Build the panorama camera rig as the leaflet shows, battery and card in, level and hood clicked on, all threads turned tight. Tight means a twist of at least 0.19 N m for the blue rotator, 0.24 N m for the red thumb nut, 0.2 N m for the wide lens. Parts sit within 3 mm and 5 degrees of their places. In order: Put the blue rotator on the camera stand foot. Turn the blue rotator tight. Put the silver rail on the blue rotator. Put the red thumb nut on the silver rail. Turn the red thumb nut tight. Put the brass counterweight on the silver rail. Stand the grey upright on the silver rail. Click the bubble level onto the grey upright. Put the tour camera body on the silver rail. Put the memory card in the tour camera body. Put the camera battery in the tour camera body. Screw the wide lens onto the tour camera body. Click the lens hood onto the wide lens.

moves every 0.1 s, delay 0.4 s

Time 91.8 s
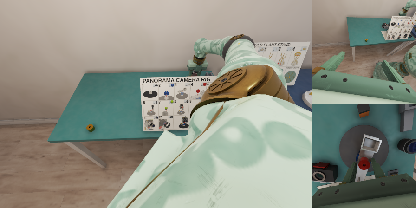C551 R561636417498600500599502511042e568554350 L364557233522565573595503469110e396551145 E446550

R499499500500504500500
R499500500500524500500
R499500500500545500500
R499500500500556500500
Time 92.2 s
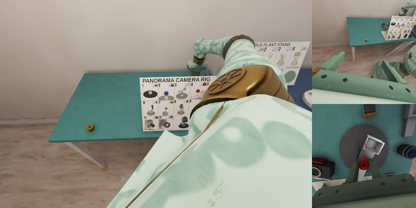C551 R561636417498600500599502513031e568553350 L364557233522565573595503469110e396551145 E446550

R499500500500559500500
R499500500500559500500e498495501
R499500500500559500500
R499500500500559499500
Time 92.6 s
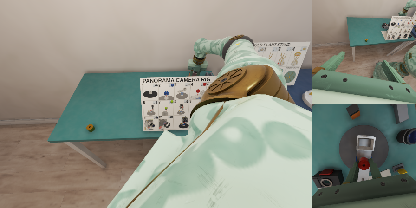C551 R561636417498600500592502461031e568554350 L364557233522565573595503469110e396551145 E446550

R499500499500559499500
R499500499500559500500
R499500499500559500500
R499500499500558500500
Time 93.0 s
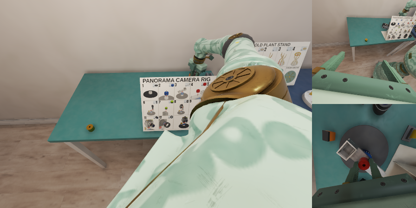C551 R561636417498600500532501405031e567552351 L364557233522565573595503469110e396551145 E446550

R499500499500558500500
R499500499500558500500
R499500499500559500500
R499500499500559500500
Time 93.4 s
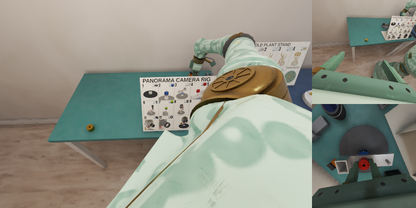C551 R561636417498600501450499414031e567552350 L364557233522565573595503469110e396551145 E446550

R499500499500559500500
R499500499499558500500
R499500499499558500500
R499500499500558499500
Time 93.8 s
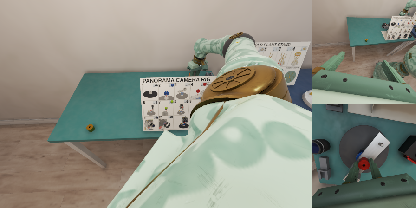C551 R561636417498600501402498480031e567552350 L364557233522565573595503469110e396551145 E446550

R499500499500559499500
R499500499499559500500
R499500499499559500500
R499500499500558500500
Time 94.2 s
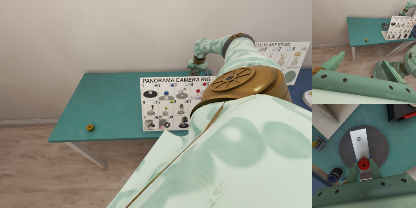C551 R561636417498600501420498560031e567552351 L364557233522565573595503469110e396551145 E446550

R499500499500558500500
R499500499500558500500
R499500499500555500500e498496502
R499500499500535500500
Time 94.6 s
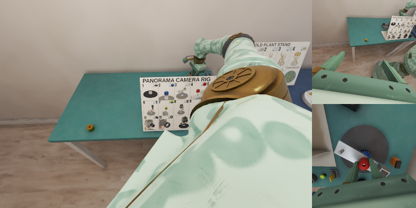C551 R561636417498600501492499600031e567552351 L364557233522565573595503469110e396551145 E446550

R498500499499514500500
hold
hold
R499500499500499500511
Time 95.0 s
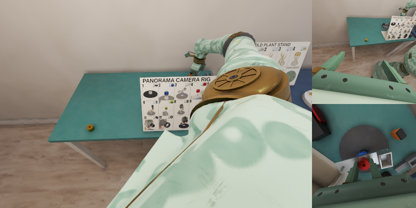C551 R561636417498600501560501580031e567551351 L364557233522565573595503469110e396551145 E446550

hold
hold
hold
R500500500500496500500
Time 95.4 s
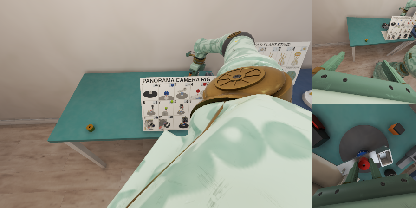C551 R561636417498600501561501579042e567551351 L364557233522565573595503469110e396551145 E446550

R500500500500477500500
R500499500500455500500
R501499500500444500500
R501499500500442501500
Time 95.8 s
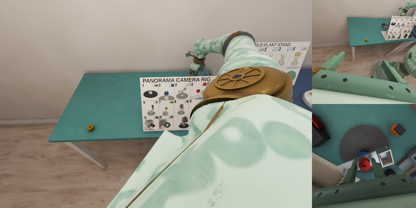C551 R561636417498600501560501580042e567551351 L364557233522565573595503469110e396551145 E446550

R500500500500441501500
R499500499500441500500
R500500499500442500500
R501499500500442500500
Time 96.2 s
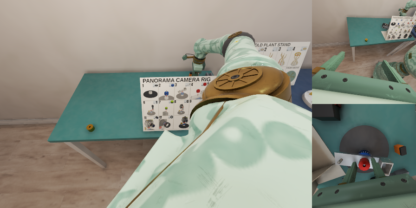C551 R561636417498600501492499600042e567552351 L364557233522565573595503469110e396551145 E446550

R500499500500441500500
R500500500500441500500
R500500500500442500500
R500500500500442500500
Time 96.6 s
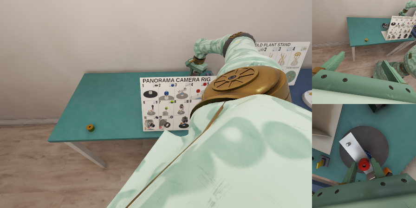C551 R561636417498600501420498560042e567552351 L364557233522565573595503469110e396551145 E446550

R500500499500441500500
R501500499500441500500
R501499500500442500500
R501499500500442500500
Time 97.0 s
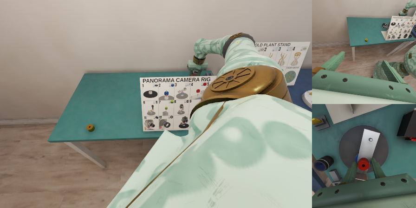C551 R561636417498600501402498480042e568552350 L364557233522565573595503469110e396551145 E446550

R500500500500442500500
R500500500500441500500
R500500500500441500500
R500499500500442500500
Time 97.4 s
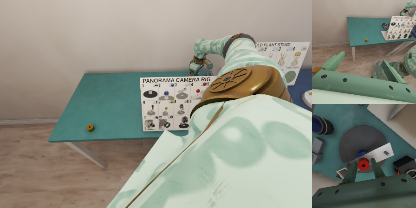C551 R561636417498600501450499413042e568553350 L364557233522565573595503469110e396551145 E446550

R500499500500442500500e499498501
R500500500500442500500
R500499500500441501500
R500500499500441501500
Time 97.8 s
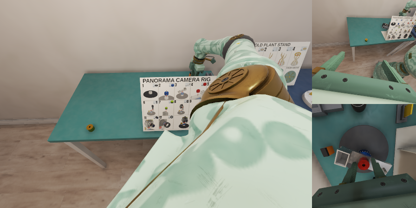C551 R561636417498600500532501405042e568553350 L364557233522565573595503469110e396551145 E446550

R501500500500442500500
R500499500500446500500
R500499500500465500500
R501499500500486500460
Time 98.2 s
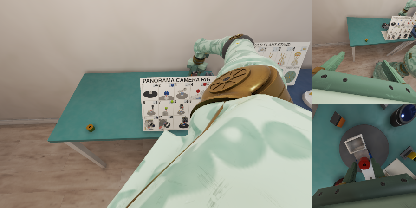C551 R561636417498600500592502462042e568553350 L364557233522565573595503469110e396551145 E446550

R501500500500498500460
R499500500500500501468
hold
R499500500500504500500
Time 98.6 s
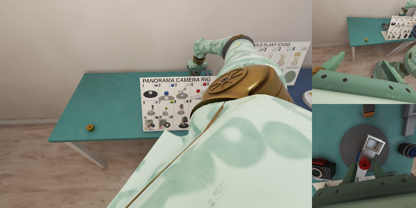C551 R561636417498600500599502513032e568554350 L364557233522565573595503469110e396551145 E446550

R499500500500524500500
R499500500501545500500
R499500500501557500500
R499500500500559500500
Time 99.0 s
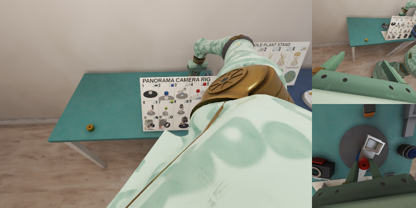C551 R561636417498600500599502511031e567554350 L364557233522565573595503469110e396551145 E446550

R499500500500559500500
R499500499500559500500
R499500499500559500500
R499500499500559500500
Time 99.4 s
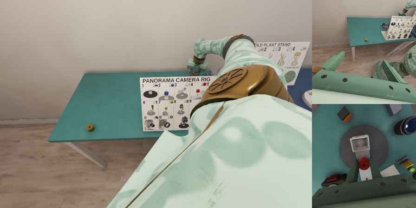C551 R561636417498600500582502442030e568553350 L364557233522565573595503469110e396551145 E446550

R499500499500559500500e498496502
R499500499500559500500
R499500499500559500500
R499500499500559500500
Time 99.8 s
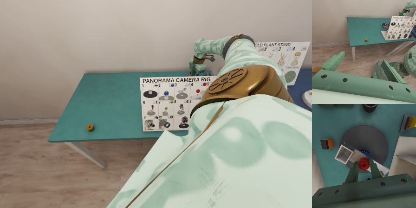C551 R561636417498600500511501401030e568553350 L364557233522565573595503469110e396551145 E446550

R499500499500559500500
R499500499500559499500
R499500499500559499500
R499500499500559500500
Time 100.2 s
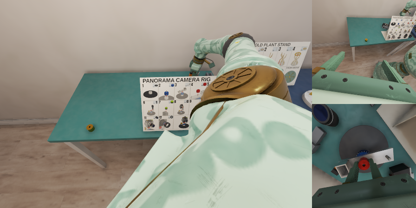C551 R561636417498600501433499426030e567552350 L364557233522565573595503469110e396551145 E446550

R499500499500559500500
R499500499500559500500
R499500499500559500500
R499500499500559500500
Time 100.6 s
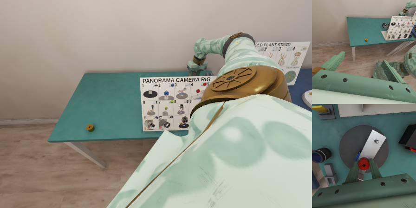C551 R561636417498600501400498501030e567552350 L364557233522565573595503469110e396551145 E446550

R499500499500559500500
R499500499500559500500
R499500499499559500500
R499500499499559500500
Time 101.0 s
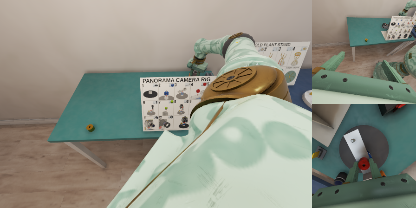C551 R561636417498600501434498575030e567552351 L364557233522565573595503469110e396551145 E446550

R499500499500559500500
R499500499500555500500
R499500499500536500500
hold
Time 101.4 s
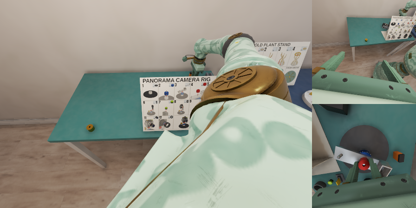C551 R561636417498600501513500599030e567552351 L364557233522565573595503469110e396551145 E446550

hold
hold
R499500499499500500511
hold
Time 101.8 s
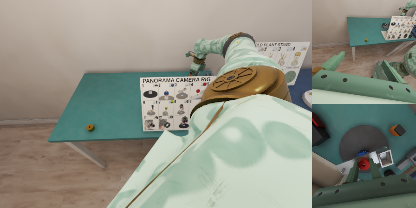C551 R561636417498600501561501579030e567552351 L364557233522565573595503469110e396551145 E446550

R499500499500500500500
hold
R501500500500487500500
R500500500500465500500
R500500500500448500500
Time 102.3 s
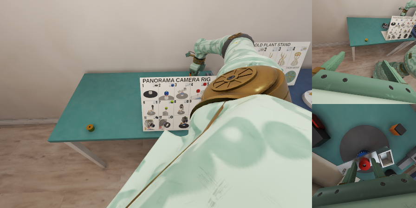C551 R561637417498600500561501579041e567552351 L364557233522565573595503469110e396551145 E446550

R501499500500442500500
R500500500500442500500
R500500500500442500500
R500500500500441501500
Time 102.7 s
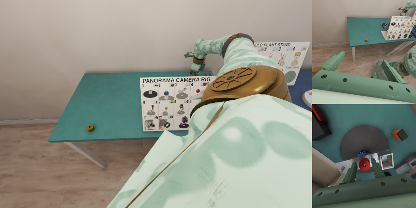C551 R561637417498600500533500594041e567553351 L364557233522565573595503469110e396551145 E446550

R501499499500441501500
R500499499500442500500
R500499500500442500500
R500500500500441500500
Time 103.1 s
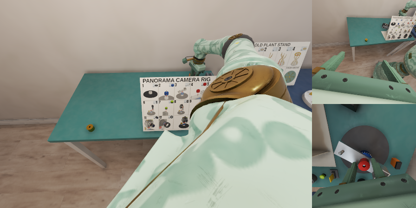C551 R561637417498600501451499587041e567553350 L364557233522565573595503469110e396551145 E446550

R501500500500441500500
R500500500500442500500
R500500500500442500500
R500499500500442500500
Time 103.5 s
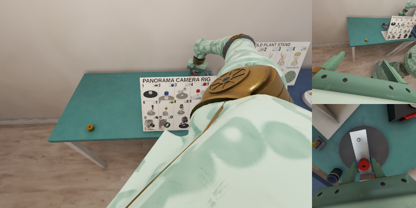C551 R561636417498600501402498521041e568553350 L364557233522565573595503469110e396551145 E446550

R500499499500442500500
R501500499500441500500
R501500500500441500500e498498502
R500500500500441500500
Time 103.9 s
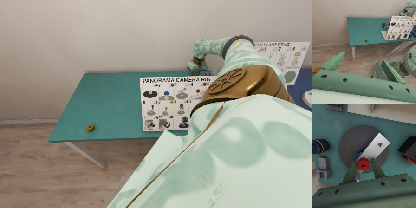C551 R561637417498600501419499441041e568554350 L364557233522565573595503469110e396551145 E446550

R499499500500442501500
R501500499500442500500
R501499500500442500500
R500499500500441500500
